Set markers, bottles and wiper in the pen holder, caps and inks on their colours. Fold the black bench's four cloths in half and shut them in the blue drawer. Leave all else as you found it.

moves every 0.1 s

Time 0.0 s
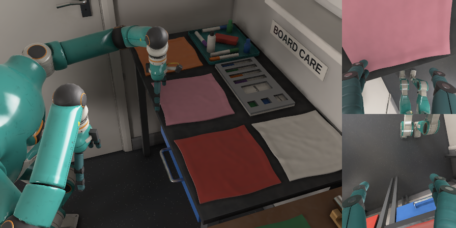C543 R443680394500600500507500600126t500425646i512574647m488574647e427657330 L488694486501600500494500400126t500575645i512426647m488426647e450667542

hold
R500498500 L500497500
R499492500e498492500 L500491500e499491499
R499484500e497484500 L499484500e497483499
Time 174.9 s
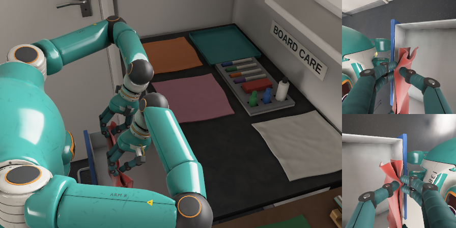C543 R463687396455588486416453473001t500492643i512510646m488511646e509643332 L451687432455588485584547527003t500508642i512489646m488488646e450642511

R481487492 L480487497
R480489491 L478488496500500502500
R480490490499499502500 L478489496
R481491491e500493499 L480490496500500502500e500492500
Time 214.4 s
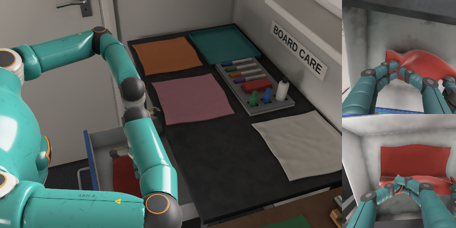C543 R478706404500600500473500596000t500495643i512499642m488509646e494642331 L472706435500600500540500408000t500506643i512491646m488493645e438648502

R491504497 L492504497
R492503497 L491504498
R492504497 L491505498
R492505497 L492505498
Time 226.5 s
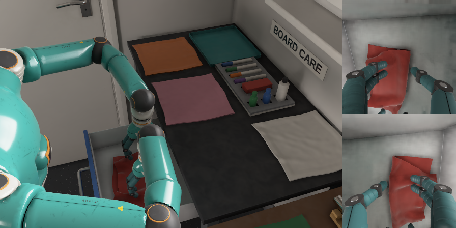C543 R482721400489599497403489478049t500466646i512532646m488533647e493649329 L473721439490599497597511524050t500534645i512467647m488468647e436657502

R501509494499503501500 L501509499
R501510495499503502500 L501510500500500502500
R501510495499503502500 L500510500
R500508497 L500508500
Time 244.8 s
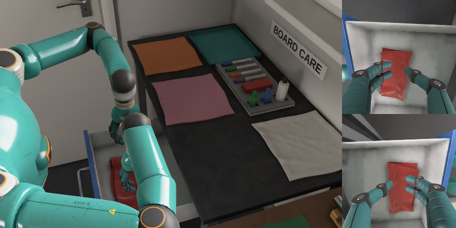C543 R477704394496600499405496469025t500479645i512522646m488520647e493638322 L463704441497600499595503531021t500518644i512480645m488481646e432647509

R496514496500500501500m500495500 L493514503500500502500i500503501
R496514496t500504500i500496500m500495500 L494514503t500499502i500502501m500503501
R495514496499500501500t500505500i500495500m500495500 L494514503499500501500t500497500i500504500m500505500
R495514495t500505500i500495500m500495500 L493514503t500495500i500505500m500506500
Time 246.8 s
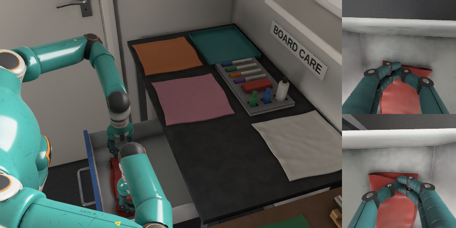C543 R472726389494600498405494469000t500496644i512505645m488504646e492651320 L455726444494600498595507530000t500501644i512496645m488498646e426659511

R500504500m500499500 L500504500t500482489i500513493m500516491
R500504500i500499500 L500504500i500514493m500517491
R500503500i500499500 L500503500
R500502500
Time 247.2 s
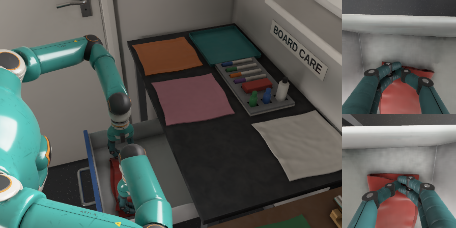C543 R472728389494600498405493469000t500495644i512505646m488504646e492652320 L455728444493600498595507530000t500500644i512497645m488498646e426660511

Rt500508496i500494497m500493497
Rt500517491i500487494m500486493
Rt500520489i500485492m500484491
hold
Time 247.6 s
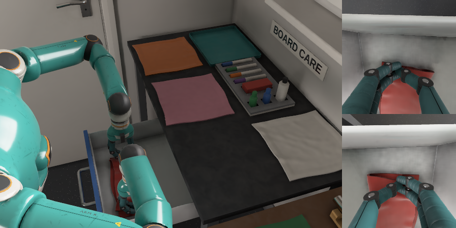C543 R472728389494600498405493469000t500499643i512503645m488502645e492652320 L455728444493600498595507530000t500500644i512497645m488498646e426660511

R499500499 L499501501
R498501497i500486493 L498501501
R498501496 L497501502
R498500497 L496501502
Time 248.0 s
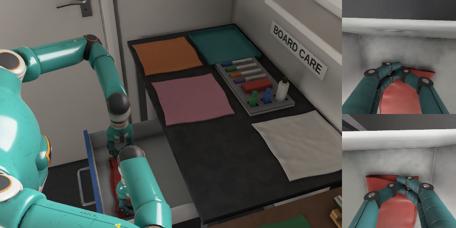C543 R471728388494600498405494469000t500500643i512503645m488501645e491652319 L454728444493600498595507530000t500500644i512497645m488499646e425660512

R498500497 L496501502
R498500496 L496500502
R497500496 L496500502
R497500497 L496500502
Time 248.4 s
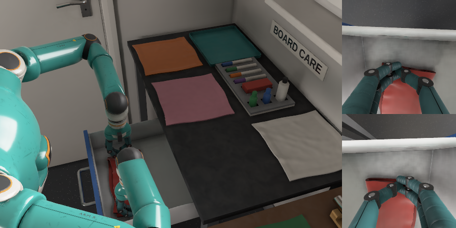C543 R470728387494600498405494469000t500500643i512503645m488501645e491652318 L453728445493600498595507530000t500500644i512497645m488499646e424660513

R498500497 L496500501
R498500496 L496500501e499496502
R498500496 L496501502
R498500496t500516490 L496500502
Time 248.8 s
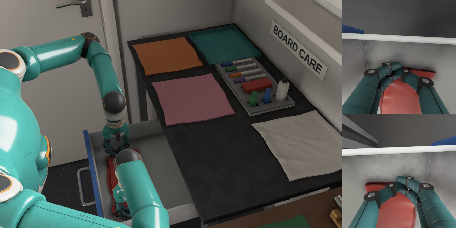C543 R470728385494600498405494469000t500500643i512503645m488501645e491652316 L451728446493600498595507530000t500500644i512497645m488499646e423659513

R497500496m500485492 L496500501
R497500497 L497500501
R499500498 L498501501
R500500499
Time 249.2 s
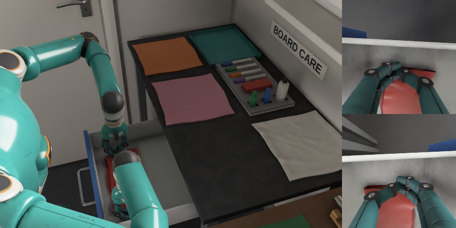C543 R469728384494600498405494469000t500500643i512503645m488501645e491652315 L450728446493600498595507530000t500500644i512497645m488499646e422659514

hold
hold
R500493500 L500492500
R501485500t500514492i500488494m500487494 L501484501
R503478502t500507496i500493497m500492497 L503478501
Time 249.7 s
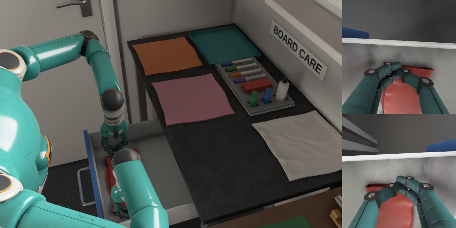C543 R469725384494600498405493469000t500500643i512503645m488501645e491650315 L450725446493600498595507530000t500500644i512497645m488499646e422657515

R505476503t500504497i500496498m500495498 L505475500
R506477504t500500498i500499499m500499498 L507477499500500499500t500489493i500508496m500510495
R507479506500500499500t500495500i500504500m500504500 L509479499t500500498i500501499m500501498
R508480507t500486502i500512502m500513501 L510480500500500499500t500513502i500490502m500489501
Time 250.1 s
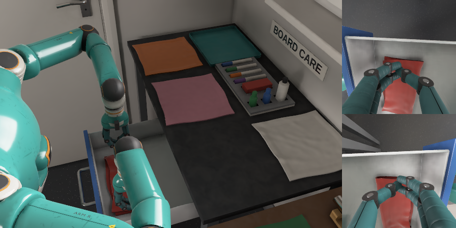C543 R471714386494600498405494469000t500497643i512504645m488503645e491644315 L453714446494600498595506530000t500502644i512496645m488498646e424652514

R508481507500500499500t500489502i500509502m500510502 L511480500t500508502i500495502m500494501
R509481508t500487502i500511501m500513501 L511481499501500499500t500514502i500488502m500487501
R509480508500500499500t500494501i500505501m500506501 L511480498t500505501i500496501m500495501
R508480508t500493501i500507500m500508500 L510480499500500499500t500510500i500491500m500490500
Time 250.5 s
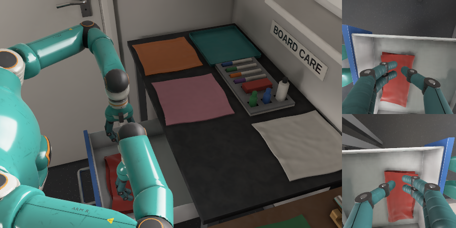C543 R475705389496600499405496469015t500483645i512515647m488516647e492639317 L458705446496600499595504531010t500514646i512487647m488487647e426647513

R508481507500500499500m500505500 L510481499500500499500t500503500i500497500m500497500
R509481507t500494500i500506500m500506500e501487505 L511481499t500508500i500492500m500492500e505486497
R509481507500500499500t500496500i500504500e501487504 L510481499501500499500t500503500i500497500m500497500
R509480508500500498500t500496500i500505500m500504500e501489506 L510480499t500507500i500492500m500492500
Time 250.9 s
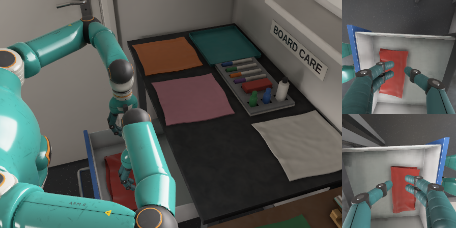C543 R479697393497600499405497469027t500477645i512521647m488522647e492634320 L462697445497600499595503531023t500521646i512481647m488481647e428642512

R509480508t500497500m500503500e501491506 L511480499500500499500t500503500i500497500m500497500
R508480508501500499500t500496500i500505500m500505500e500490504 L511480500500500499500t500507500i500493500m500493500
R508482507e500491504 L510481499500500499500t500503500i500497500m500497500
R508482507500500499500t500495500i500505500m500505500e500490506 L510481499t500506500i500494500m500493500
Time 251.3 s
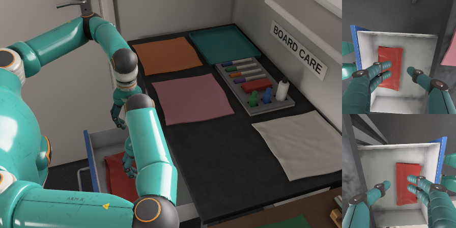C543 R482688396499600500405499469036t500473645i512526647m488526647e492630322 L467688445499600499595501531035t500527646i512475647m488475647e430638510

R507485506500500499500e500492505 L508485499501500499500t500503500i500497500m500497500
R506487505t500496500i500503500m500503500 L507487499t500504500i500495500m500495500
R503493503t500498500 L504493500
R502496502 L502496500
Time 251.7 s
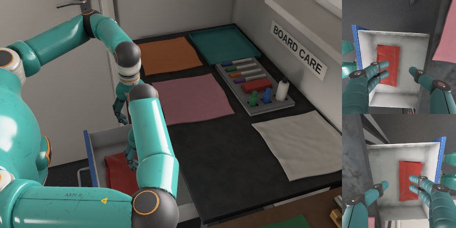C543 R485682398499600500405500469044t500469645i512530647m488530647e492627324 L470682445500600500595500531044t500531646i512470647m488470647e432635509

L501499500
hold
hold
hold
B501503500
